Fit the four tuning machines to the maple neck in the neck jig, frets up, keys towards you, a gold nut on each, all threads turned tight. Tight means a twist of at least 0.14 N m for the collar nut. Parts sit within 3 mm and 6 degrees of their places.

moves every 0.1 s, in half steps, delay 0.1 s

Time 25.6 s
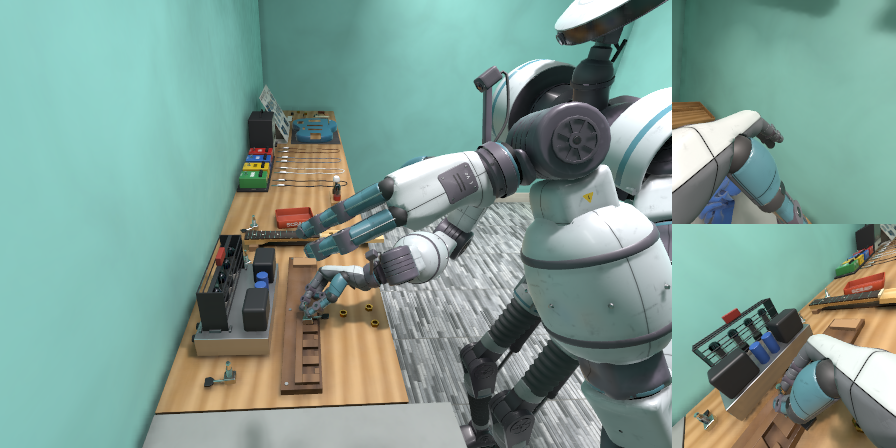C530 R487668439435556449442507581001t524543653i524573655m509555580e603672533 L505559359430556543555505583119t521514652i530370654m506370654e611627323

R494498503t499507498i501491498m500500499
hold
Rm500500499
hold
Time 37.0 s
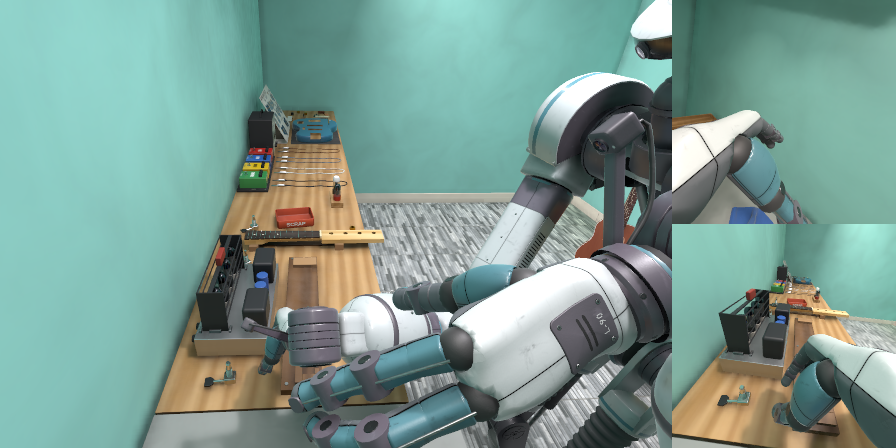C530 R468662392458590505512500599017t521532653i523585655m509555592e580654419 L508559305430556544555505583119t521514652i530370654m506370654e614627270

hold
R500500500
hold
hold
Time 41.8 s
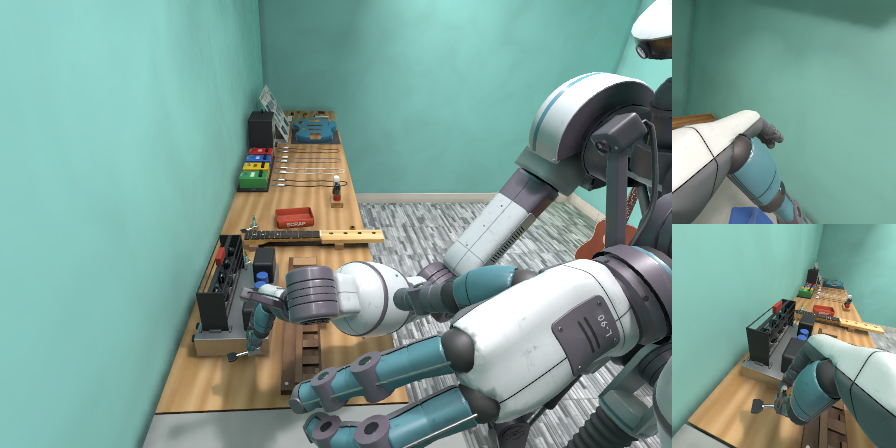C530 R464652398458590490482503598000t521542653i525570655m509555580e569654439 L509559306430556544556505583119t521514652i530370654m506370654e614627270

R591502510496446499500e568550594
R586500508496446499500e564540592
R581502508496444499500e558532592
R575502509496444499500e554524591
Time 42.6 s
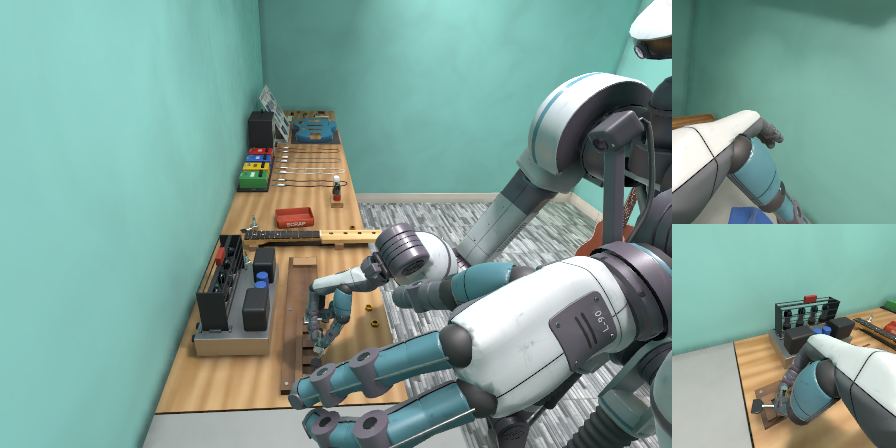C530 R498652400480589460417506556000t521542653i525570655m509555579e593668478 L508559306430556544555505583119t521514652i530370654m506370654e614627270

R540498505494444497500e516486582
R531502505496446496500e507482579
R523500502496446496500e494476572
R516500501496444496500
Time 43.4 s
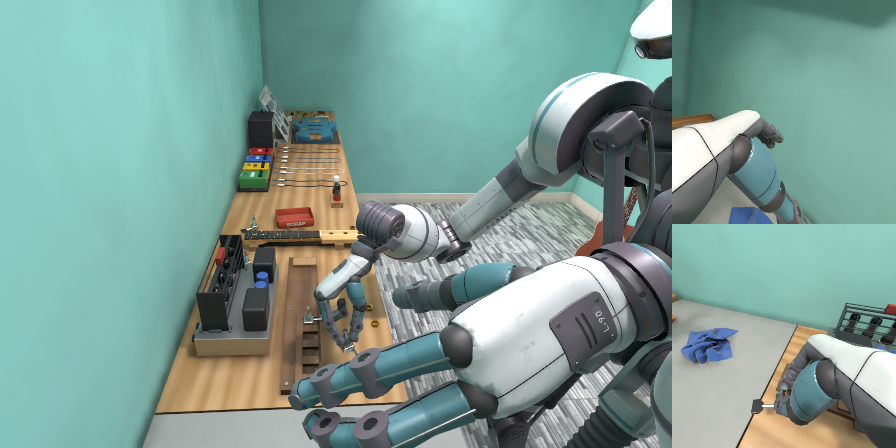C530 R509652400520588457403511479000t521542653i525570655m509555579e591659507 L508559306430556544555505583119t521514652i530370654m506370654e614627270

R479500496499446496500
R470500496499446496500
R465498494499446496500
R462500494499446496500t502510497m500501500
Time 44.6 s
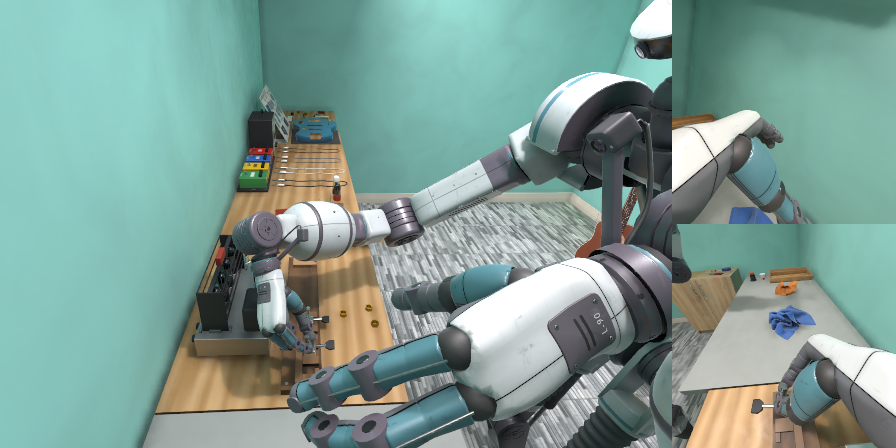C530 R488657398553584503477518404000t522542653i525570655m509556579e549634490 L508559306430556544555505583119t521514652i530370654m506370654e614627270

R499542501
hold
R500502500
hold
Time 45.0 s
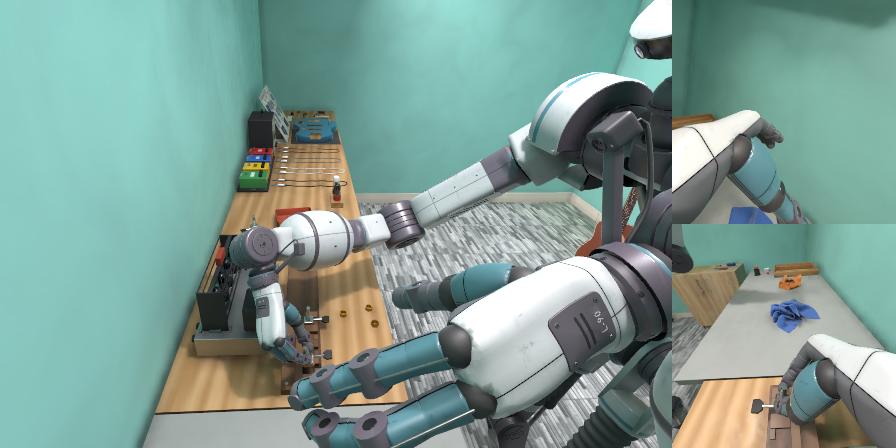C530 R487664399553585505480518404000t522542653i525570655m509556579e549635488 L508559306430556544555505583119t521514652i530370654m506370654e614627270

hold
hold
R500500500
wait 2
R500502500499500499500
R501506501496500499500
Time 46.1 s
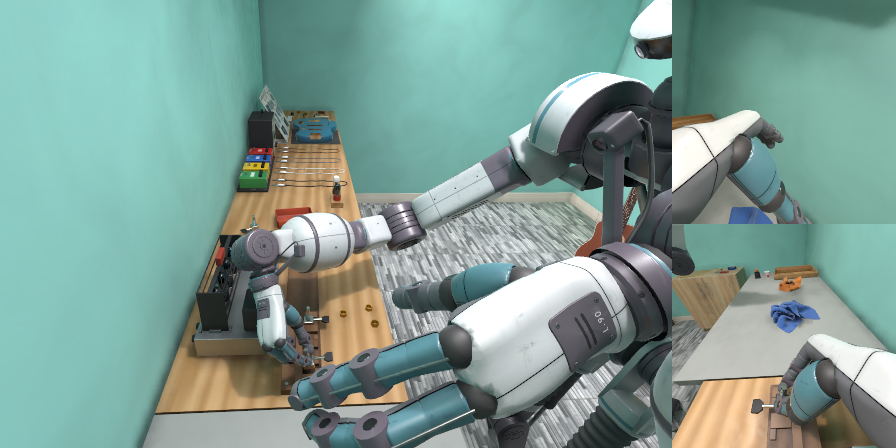C530 R487666399554584503480516403000t522542653i525570655m509556579e550636488 L508559306430556544555505583119t521514652i530370654m506370654e614627270

R500508500
R501508499
R499506496t503510497
R493502493
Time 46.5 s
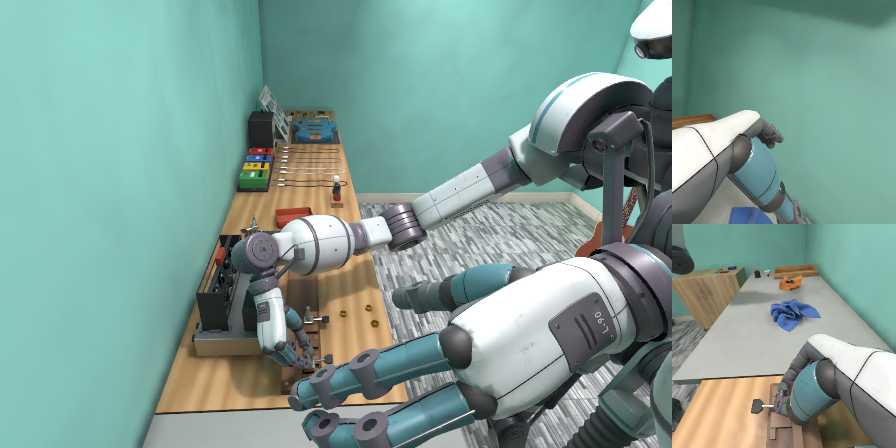C530 R487668399554584503480516403000t522542653i525570655m509556579e551637488 L508559306430556544555505583119t521514652i530370654m506370654e614627270

R491500492
R493500493499500501500
R499502499493500507500
R504502504487502510500
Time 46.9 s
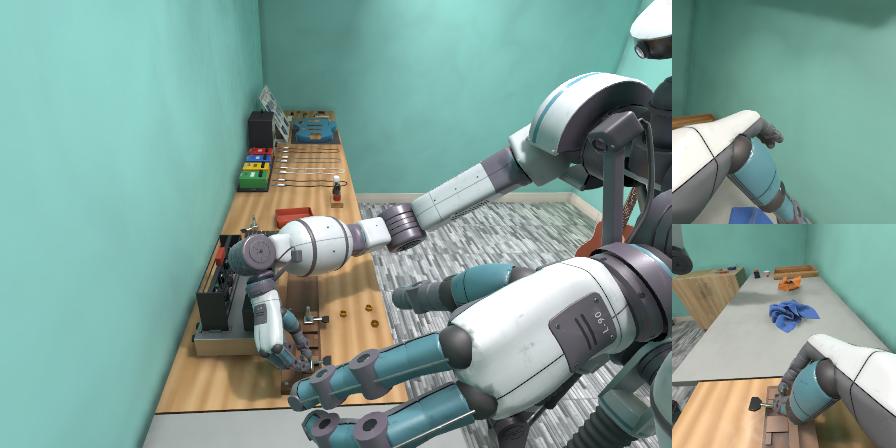C530 R486668397553585502480515403001t523542653i525570655m509556579e550636486 L508559306430556544555505583119t521514652i530370654m506370654e614627270

R506504508486502512500
R506504508486500512500
R507506507489500509500
R507508507493500507500
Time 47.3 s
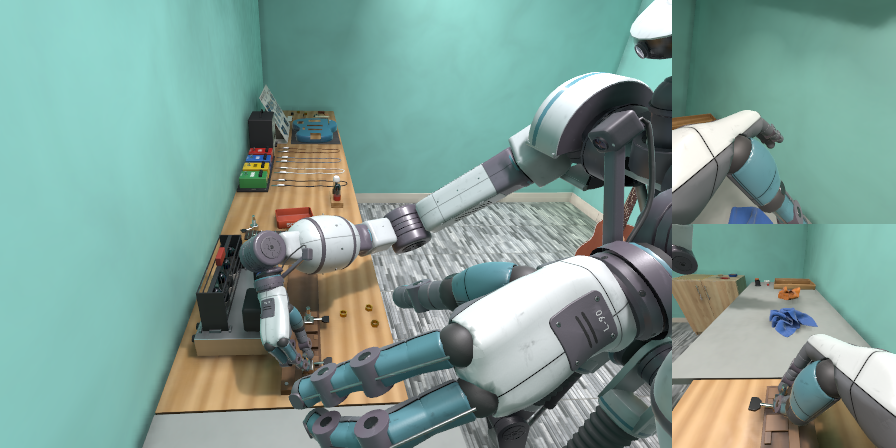C530 R487668398547588494479505402000t524542653i525570655m509556579e554640491 L509559306430556544555505583119t521514652i530370654m506370654e614627270

R499500499500500500500t500509498i501489496
R494498497501500499500
R494500500
hold
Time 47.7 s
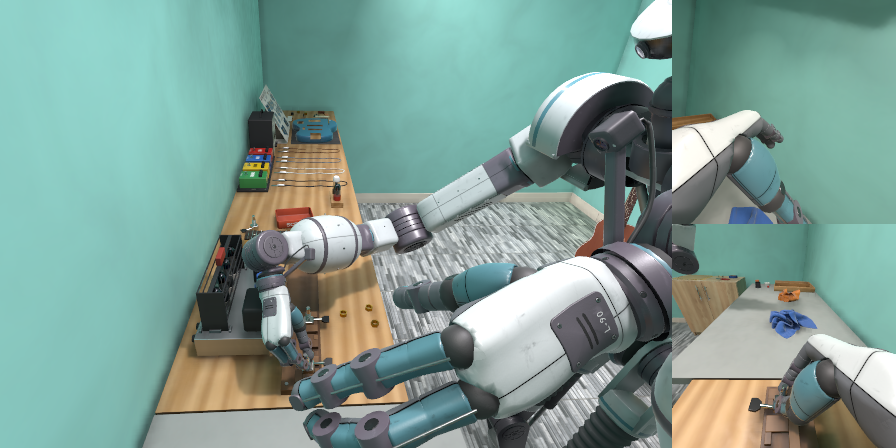C530 R487668398545589493479502402001t523542653i524570655m509556579e556641491 L508559306430556544555505583119t521514652i530370654m506370654e614627270

hold
hold
R499494501497500503500
R497488500499498501500
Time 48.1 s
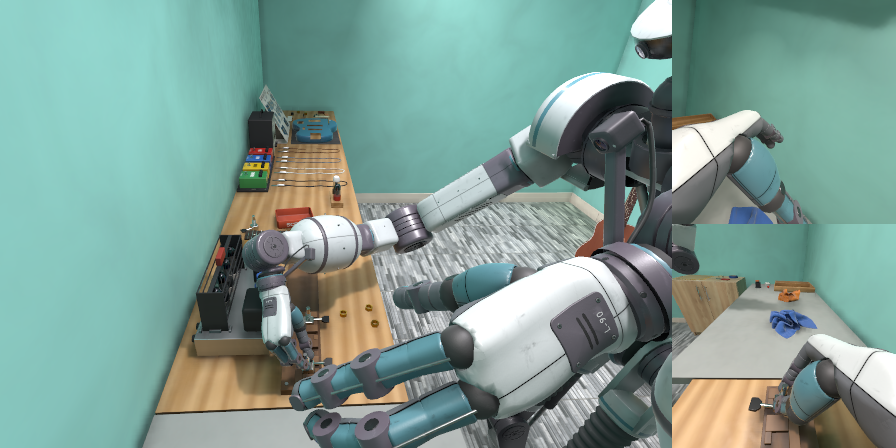C530 R487668398545589492479502402001t523542653i524570655m509556579e556641492 L509559306430556544555505583119t521514652i530370654m506370654e614627270

R497486497507490496500
R496488496515484490500
R496494496511488491500
R499498499t500511497
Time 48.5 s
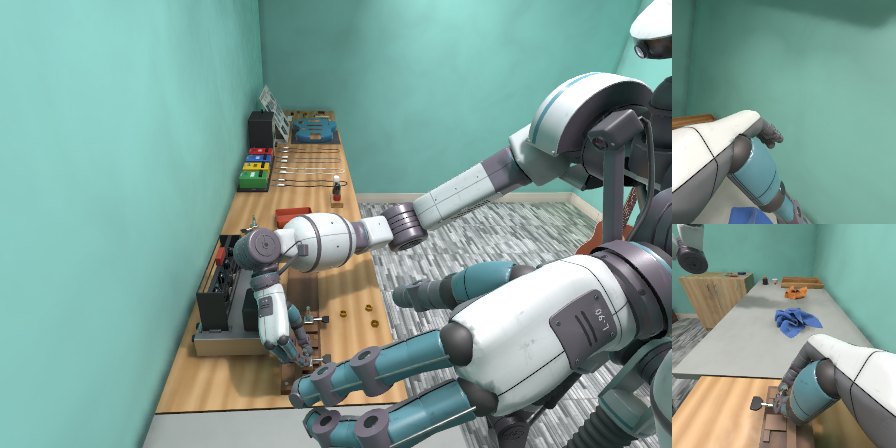C530 R487666398548588501487509401001t523542653i524570655m509556579e551637489 L508559306430556543555505583119t521514652i530370654m506370654e614627270

R501500501501498499500
hold
hold
hold
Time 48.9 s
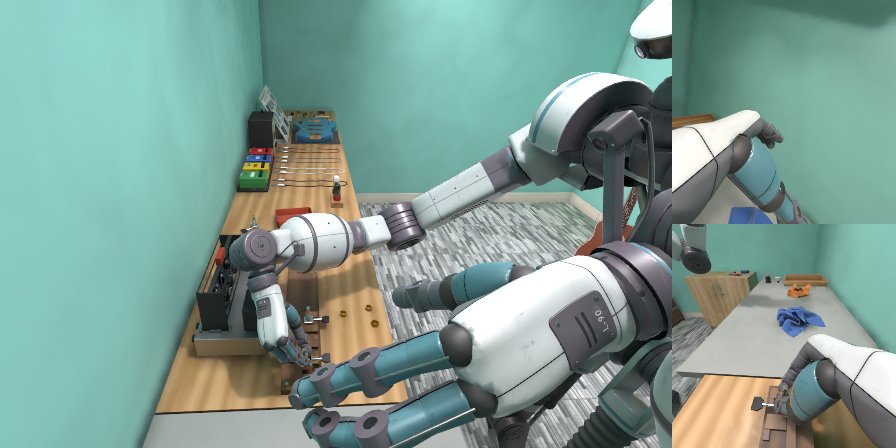C530 R487665398549587503488510401000t522542653i524570655m509556579e550636487 L508559306430556544555505583119t521514652i530370654m506370654e614627270

hold
R500500497
hold
R501500499
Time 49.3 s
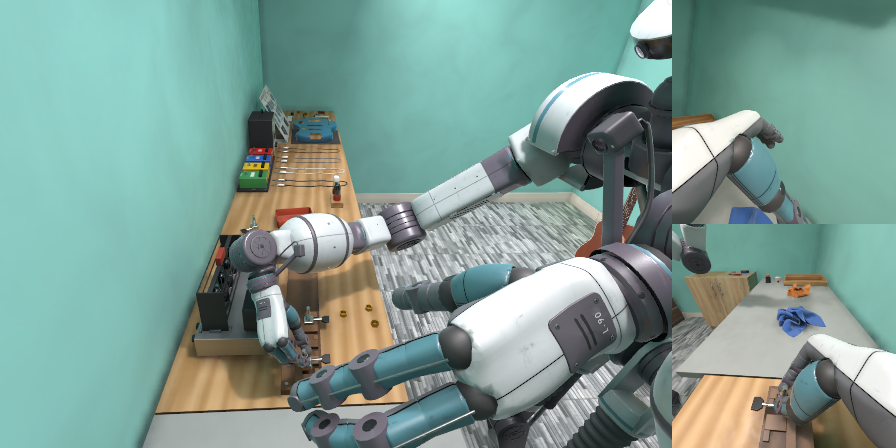C530 R487666398549587503488510401000t522542653i524570655m509556579e550636487 L508559306430556544555505583119t521514652i530370654m506370654e614627270

hold
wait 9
R500502503503500497500
R501506504508498489500
R503508503511496483500
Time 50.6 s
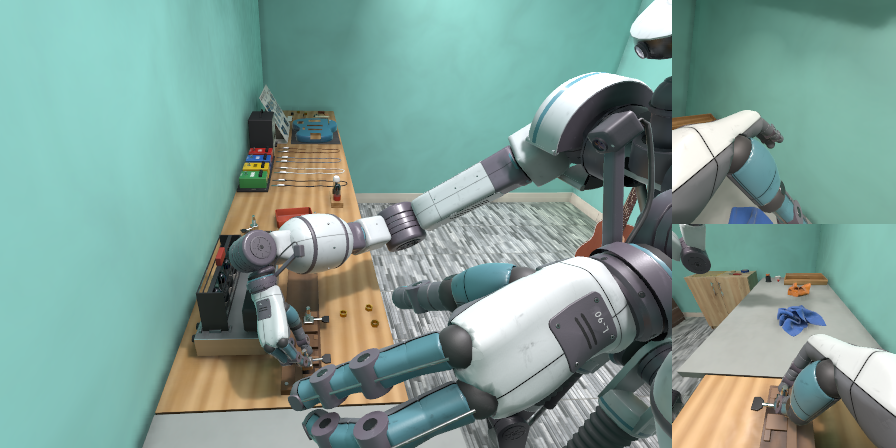C530 R487666398551586504489511401000t522542653i524570655m509556579e550636487 L508559306430556544555505583119t521514652i530370654m506370654e614627270

R501508501508496489500
R500508500
R501508501
R500506500
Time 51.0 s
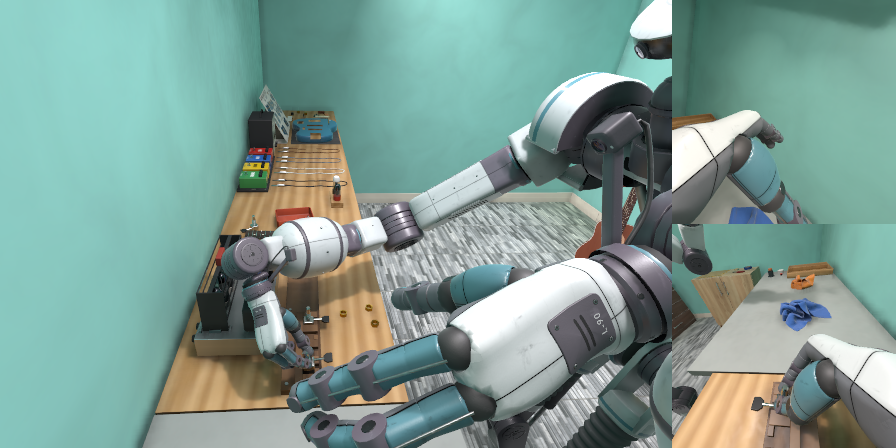C530 R487668399557582509492517402000t522542653i524570655m509556579e547634484 L508559306430556544555505583119t521514652i530370654m506370654e614627270

R497506497
R496504493
R493504490t500509497i502491497
R501502501t500510497i502490497
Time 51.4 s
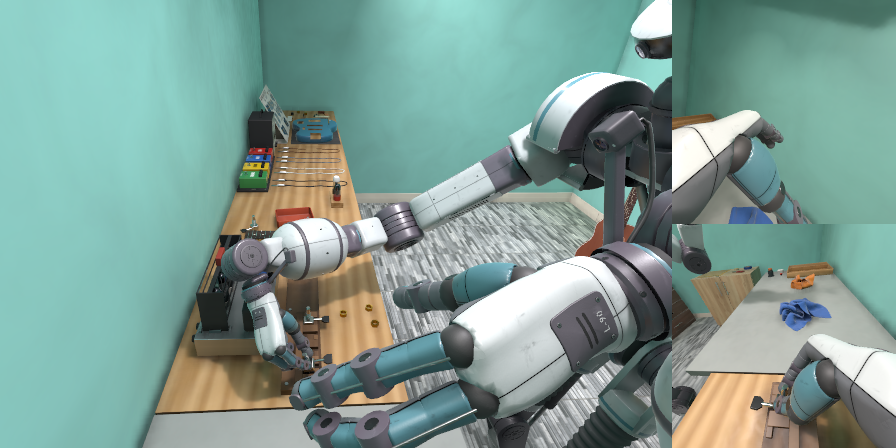C530 R487668398556582509492517402000t522542653i524570655m509556579e547634483 L509559306430556544555505583119t521514652i530370654m506370654e614627270

R504500507
Rt499510497
hold
hold
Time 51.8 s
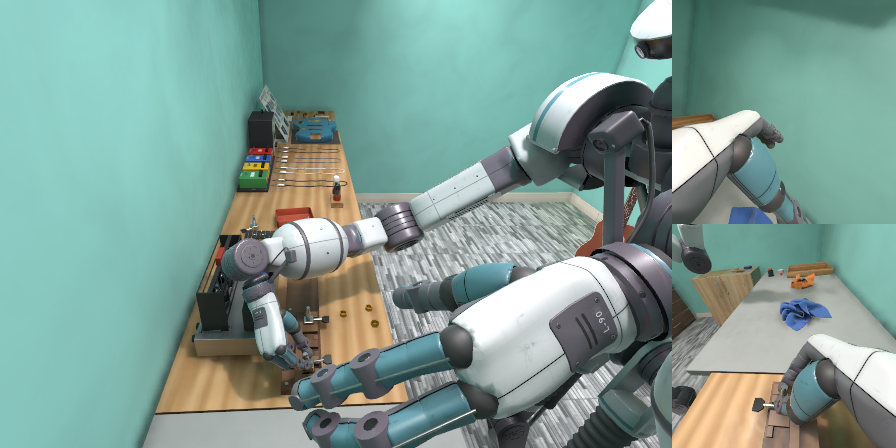C530 R487668399556582509492517402000t521542653i525570655m509556579e547634483 L509559306430556544555505583119t521514652i530370654m506370654e614627270

hold
R500496500
R500492500500500497500
R494488497504498487500
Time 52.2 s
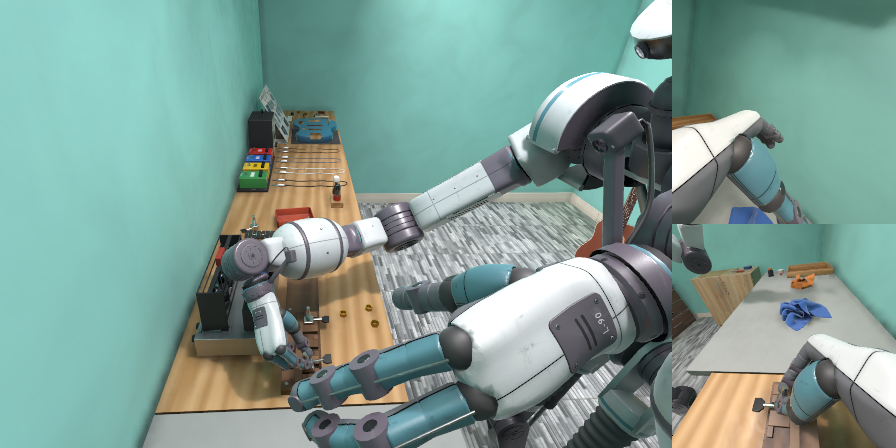C530 R487668399557582509491517402000t520543653i525570655m509556579e547634483 L508559306430556544555505583119t521514652i530370654m506370654e614627270

R491488494508496480500t502509498
R493492493505498486500
hold
hold
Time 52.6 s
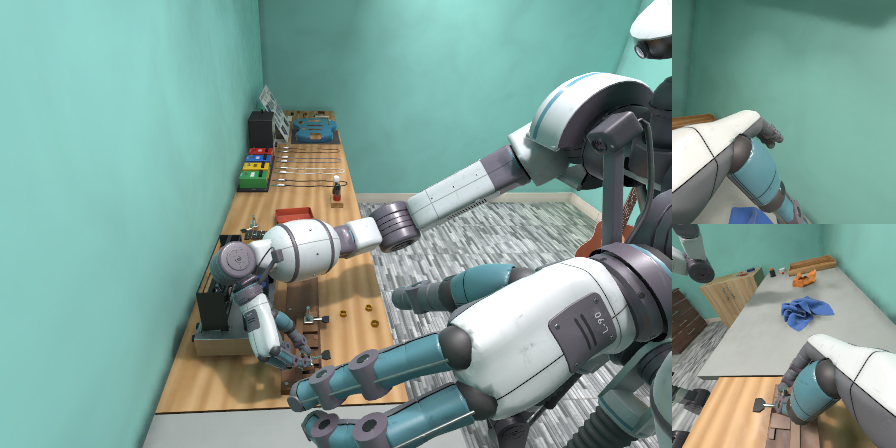C530 R486666398565575513495521402000t520543653i525570655m509556579e543631478 L508559306430556544555505583119t521514652i530370654m506370654e614627270

R500498503500500500500
hold
Rt503510497
hold
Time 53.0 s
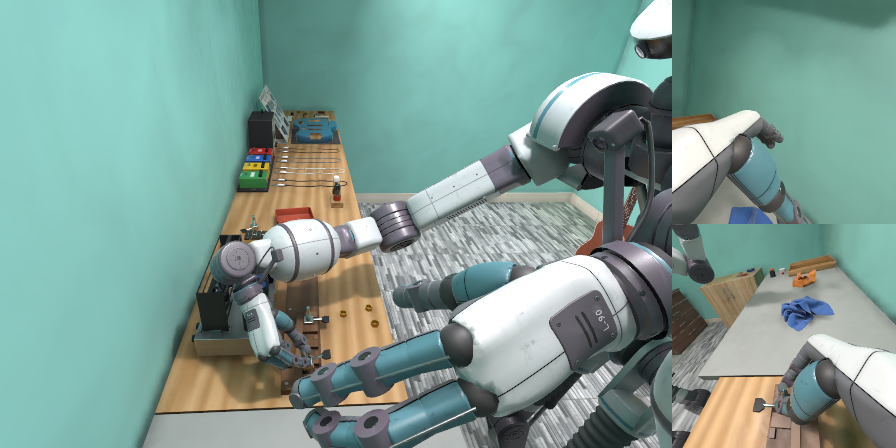C530 R486666398565575513495521402000t520543653i525570655m509556579e543631478 L508559306430556544555505583119t521514652i530370654m506370654e614627270

hold
hold
hold
R501500501509504503500
R504502501514508505500
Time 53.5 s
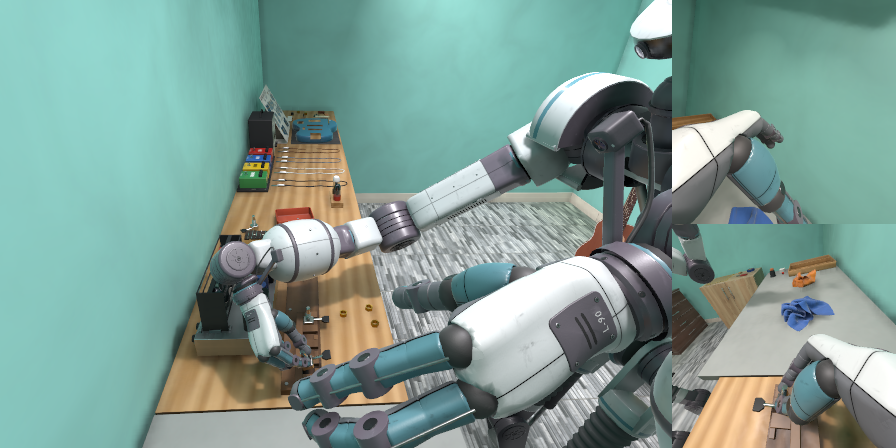C530 R486666398565575513494522403000t521543653i525570655m509556579e543631478 L508559306430556544555505583119t521514652i530370654m506370654e614627270

R506504503517510505500
R506504503517510505500
R501504501
R500506500t504509498
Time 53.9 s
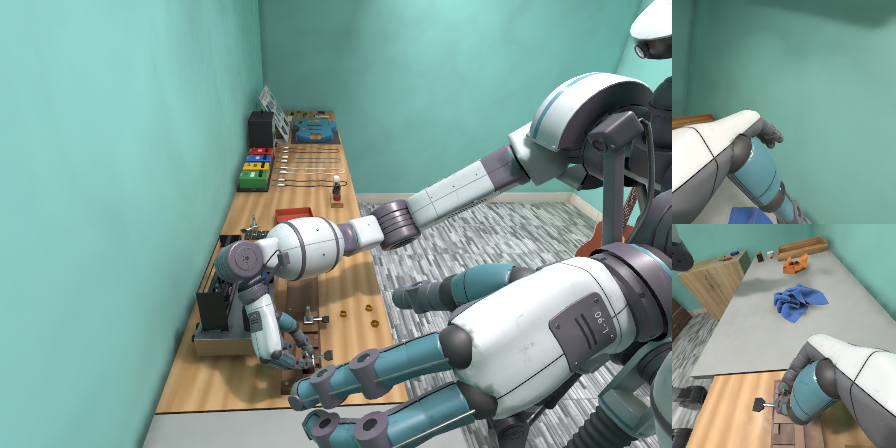C530 R487667399563576518487533407000t521543653i525570655m509556579e544631480 L508559306430556544555505583119t521514652i530370654m506370654e614627270

R500510500
R499508499
R496504496t502508498i500492497
R493502493501500501500t501505498i500495498
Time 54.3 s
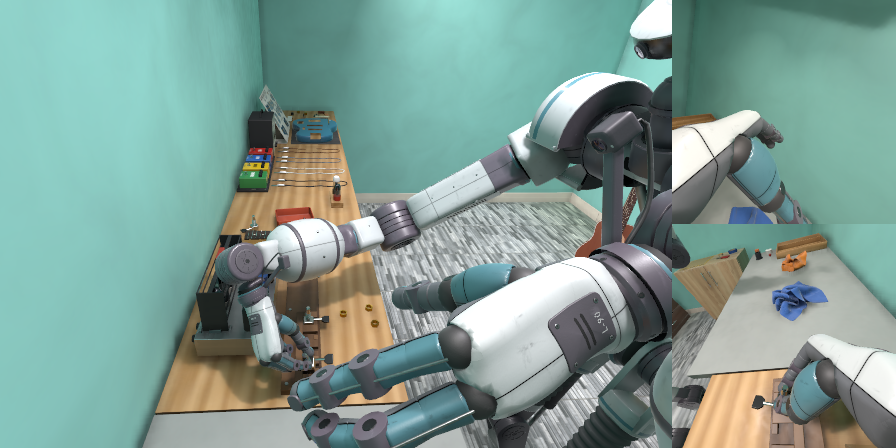C530 R487668399563576518487533407000t522542653i525570655m509556579e544631480 L508559306430556544555505583119t521514652i530370654m506370654e614627270

R494502492t501504499i500497499m500500501
R493500490m500499502
R494502492499500501500m500499503
R499502499492500506500
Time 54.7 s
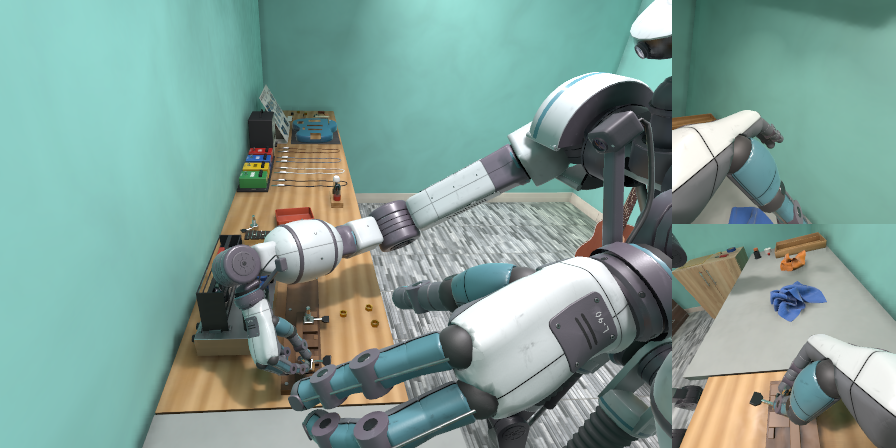C530 R486668397562576518486533407001t523542653i524571655m509555580e543631478 L508559306430556544555505583119t521514652i530370654m506370654e614627270

R503502506487500510500
R507502510486500512500
R507502510486500512500i501494498
R507508510489500509500t500505499i501493498
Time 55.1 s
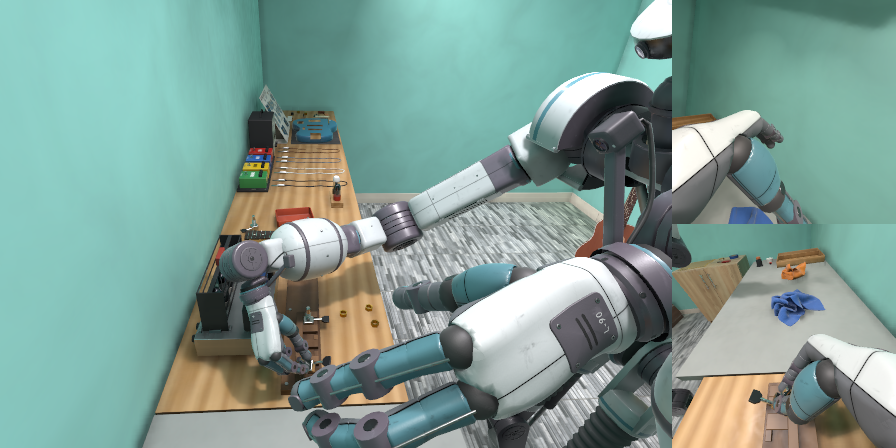C530 R486669397556582511485524404000t523542653i524571655m509555582e546633482 L509559306430556544555505583119t521514652i530370654m506370654e614627270

R500500500500500500500t499506498i501492497m500501498
Rt499508498i501491497
Rm500501498
Rt501509498m500500498
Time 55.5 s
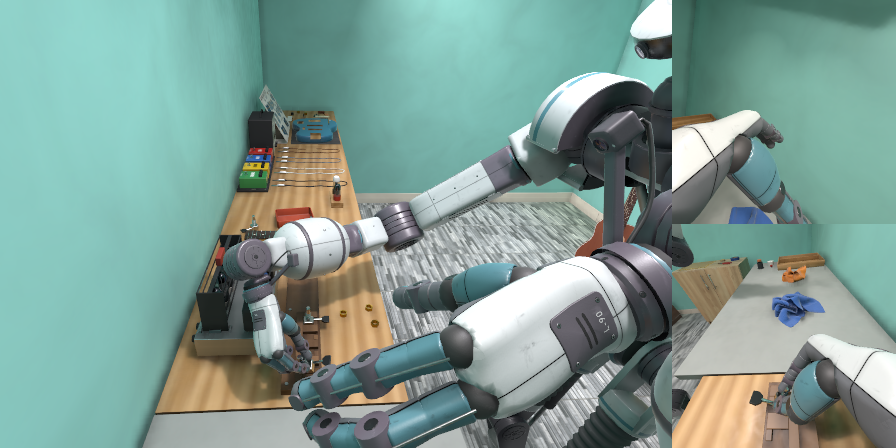C530 R486669397555583511484523404000t522542653i524570655m509556580e547634483 L508559306430556544555505583119t521514652i530370654m506370654e614627270

hold
hold
Rt500507498i501492498
R499500499499500501500t500504499i501496499m500500501
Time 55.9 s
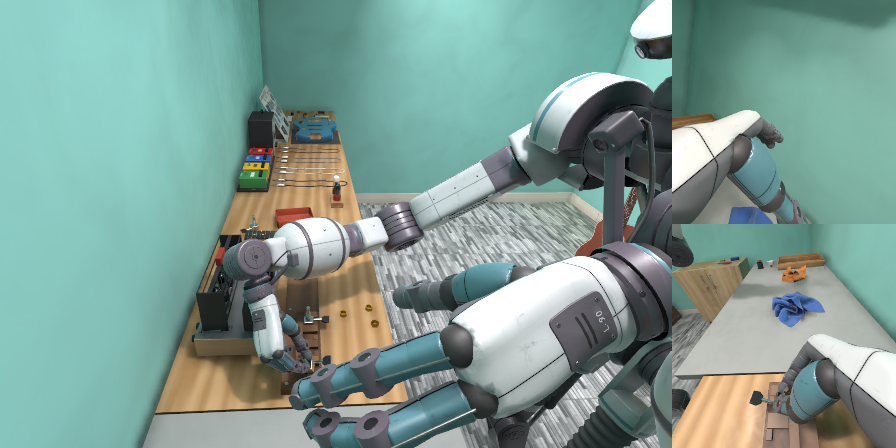C530 R486669397555583510484523404000t522543653i524570655m509556579e547634483 L509559306430556544555505583119t521514652i530370654m506370654e614627270

R500498500499498504500m500500502
R504494501495494511500m500499503
R509494503490490519500
R510496504490490521500
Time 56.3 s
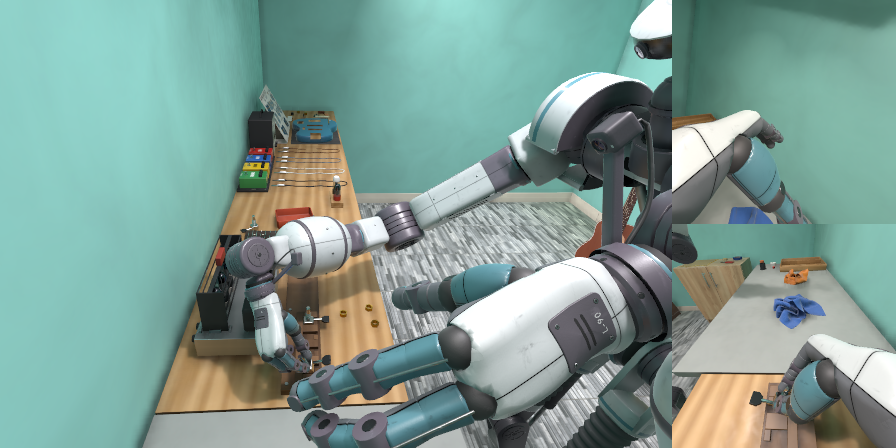C530 R486669397552585510485520403000t522542653i525570655m509555581e548635485 L508559306430556544555505583119t521514652i530370654m506370654e614627270

R509496506490490521500
R507498504490488521500
R509500503489490520500
R506500503493494513500
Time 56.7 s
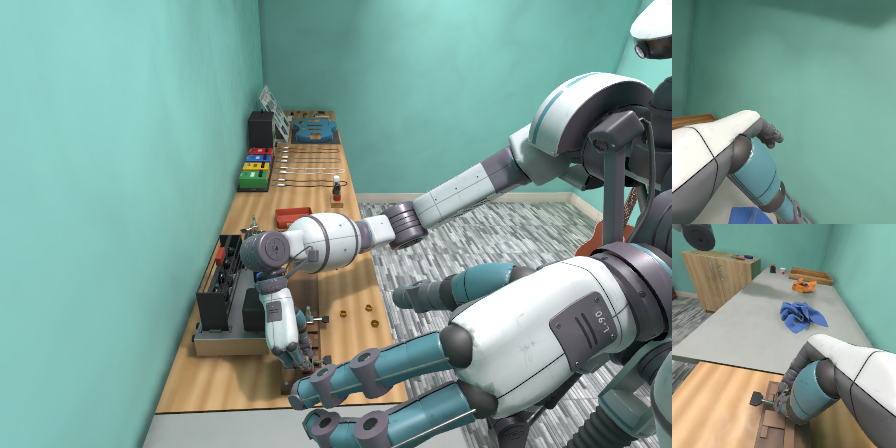C530 R488668398534594507492510401000t522542653i525570655m509555582e552637490 L508559306430556544555505583119t521514652i530370654m506370654e614627270

hold
hold
R499500499
hold
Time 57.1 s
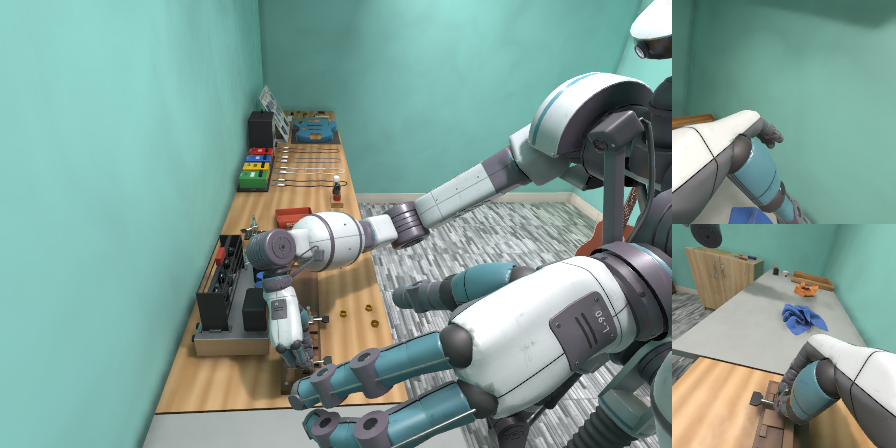C530 R488668398531595505493508401000t522542653i525570655m509555582e554638493 L508559306430556544555505583119t521514652i530370654m506370654e614627270

hold
hold
R499500499500500497500
R497502497499502496500
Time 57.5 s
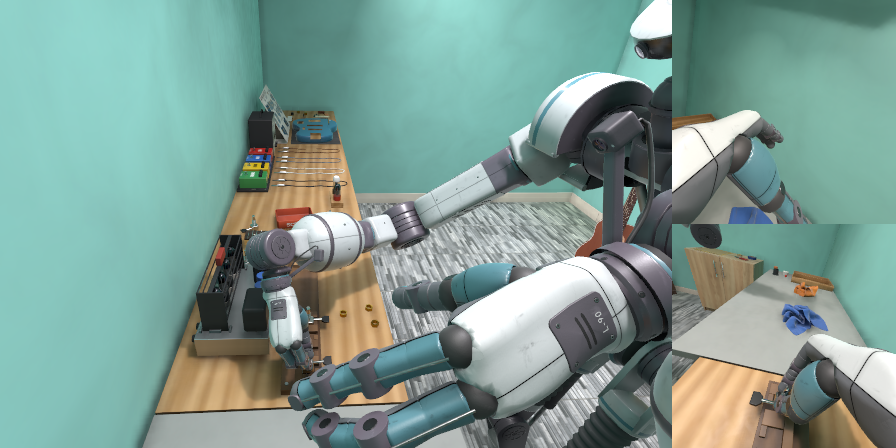C530 R488668398531595505493508401000t522542653i525570655m509555582e553638493 L508559306430556544555505583119t521514652i530370654m506370654e614627270

R499502496
hold
R503500500494500506500
R504502504487500510500
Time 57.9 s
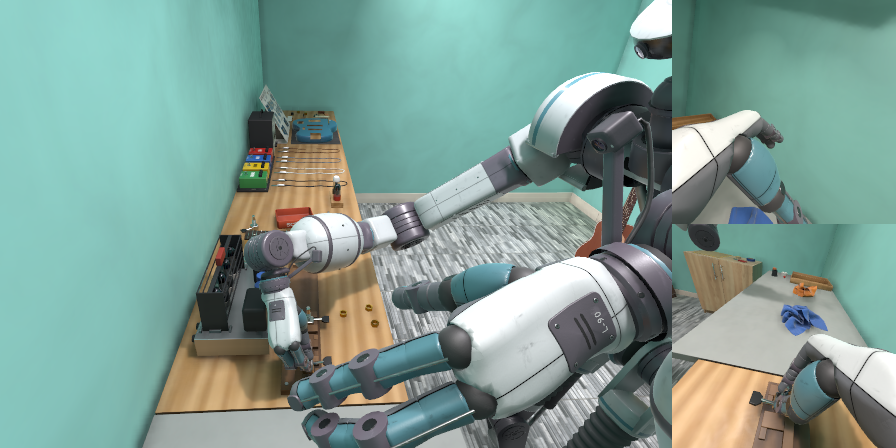C530 R488668398532595504492507401000t522542653i525570655m509555582e553638492 L508559306430556544555505583119t521514652i530370654m506370654e614627270

R507506507486500512500m500500501
R506506508486500512500
R504506507489500509500
R504506504492500506500
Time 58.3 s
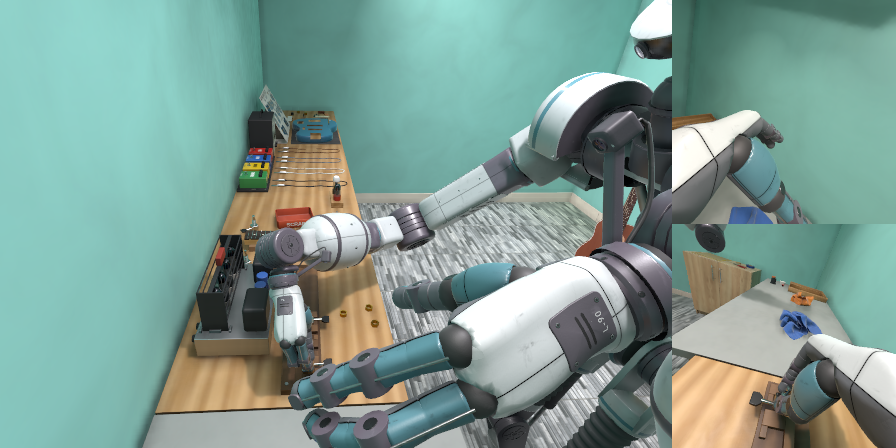C530 R489670399524597495492497400000t522542653i525570655m509555582e559642496 L508559306430556544555505583119t521514652i530370654m506370654e614627270

R503506503494500506500
R504508504494500506500
hold
hold
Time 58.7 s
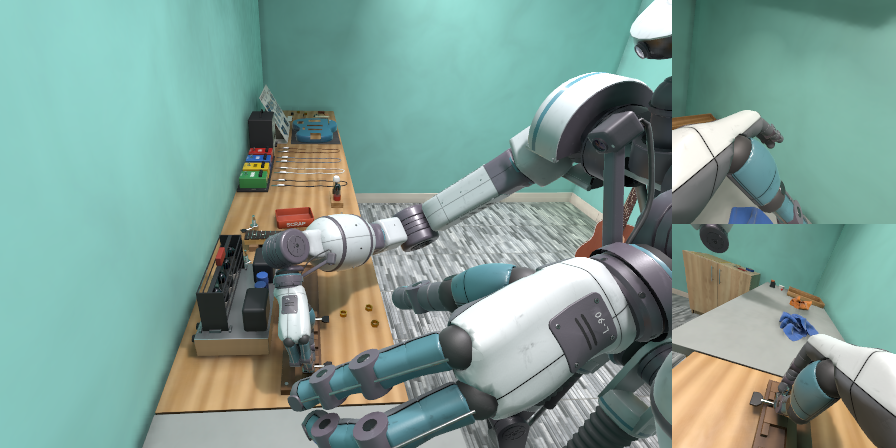C530 R489671399520598490492492401000t522542653i525570655m509555583e562644499 L508559306430556544555505583119t521514652i530370654m506370654e614627270

hold
hold
R500500500500498500500t500502499i500498499
R500500500500496500500t500501500i500501500
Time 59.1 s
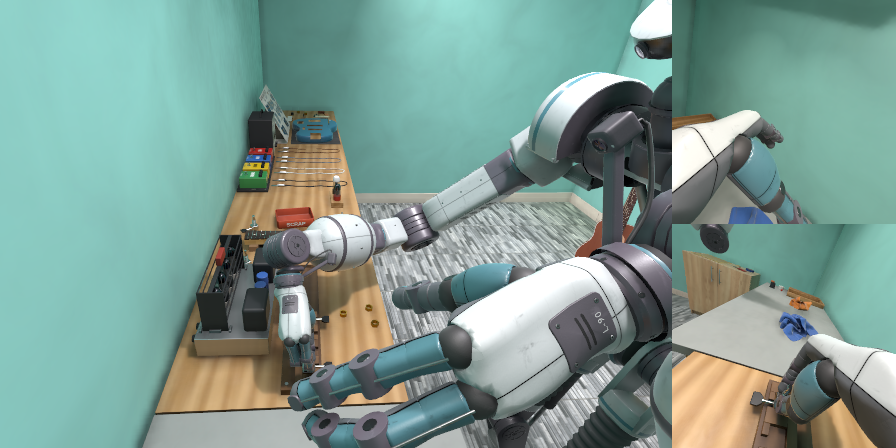C530 R489671399520598490493492401000t522542653i525570655m509555583e563644499 L508559306430556544555505583119t521514652i530370654m506370654e614627270

R500500500500498500500t500499500
R500500500500502500500
Rt500499500i500501500
R499500501500498500500t500498500i500502500
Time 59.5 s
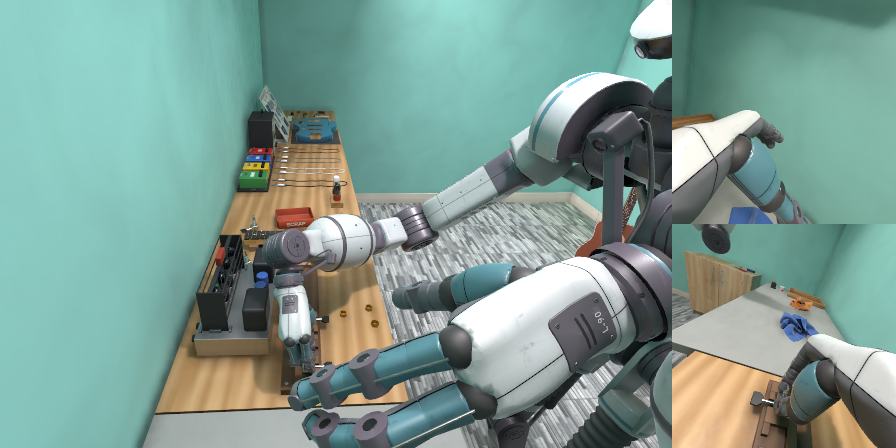C530 R489671399520598490493492401002t521541653i525571655m509555583e562644499 L508559306430556544555505583119t521514652i530370654m506370654e614627270

R497496500t500495500i499505500
R499490499t500492500i498509500m500500505
R499480499t500491500i498511500m500500503
R496472501t500495500m500500503
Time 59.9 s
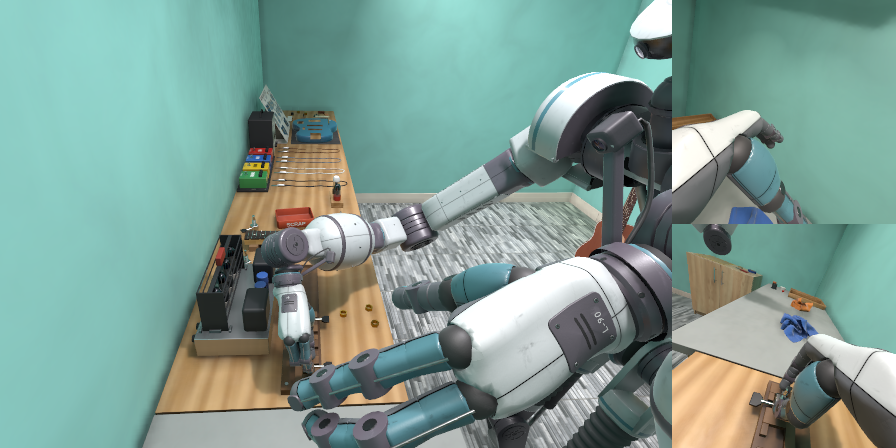C530 R489670399520597491494492401011t521535653i523578655m509554585e562643499 L508559306430556544555505583119t521514652i530370654m506370654e614627270

R494462500m500500503
R494458500
R497462500m500500503
R500472500m500500503
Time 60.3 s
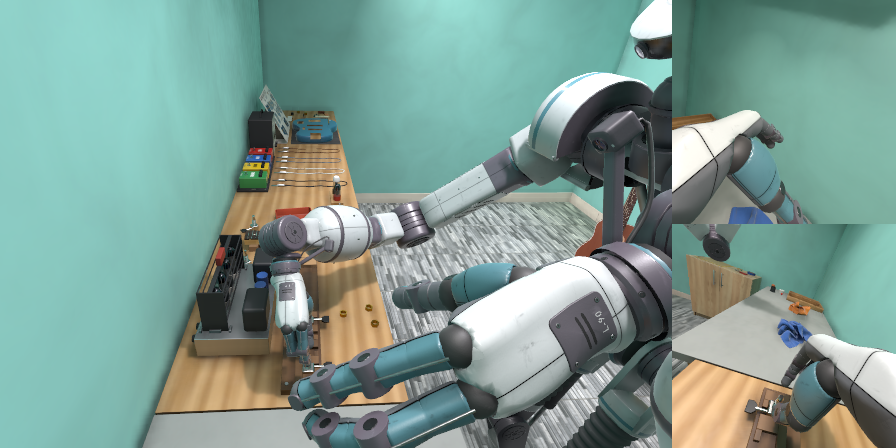C530 R488661399520598491494492401018t521531653i523584655m509554589e559641499 L508559306430556544555505583119t521514652i530370654m506370654e614627270

R500484500
Rm499500503
hold
hold
B500499500
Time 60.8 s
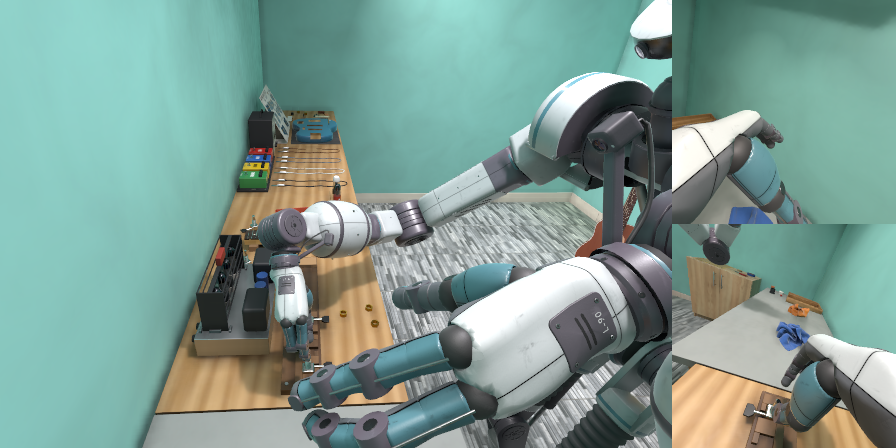C530 R488658399520598491494492401018t521531653i523585655m508554592e558640499 L508559306430556544555505583119t521514652i530370654m506370654e614627270

B499495500
B499490500
B498484500
B497479500
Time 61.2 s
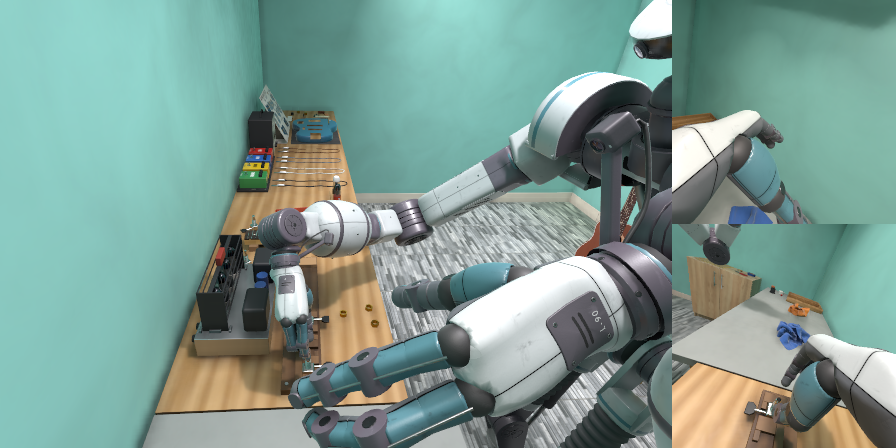C530 R488659401520598491494492400018t521531653i523585655m508554593e558640501 L508559307430556544555505583119t521514652i530370654m506370654e614627272

B497475500
B496472500
B496469500
B496466500
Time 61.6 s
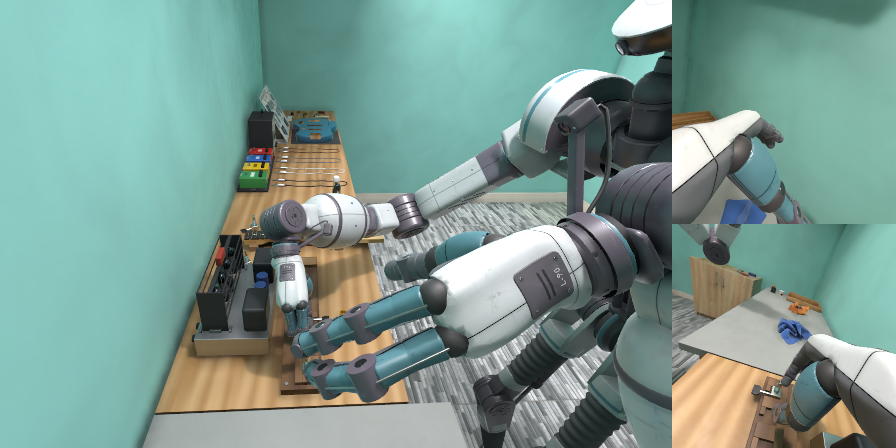C530 R487659412520598491494492401018t521531653i523585655m508554593e557640511 L508559318430556544555505583119t521514652i530370654m506370654e613627283

B495464499
B495463499
B495463500
B495464500
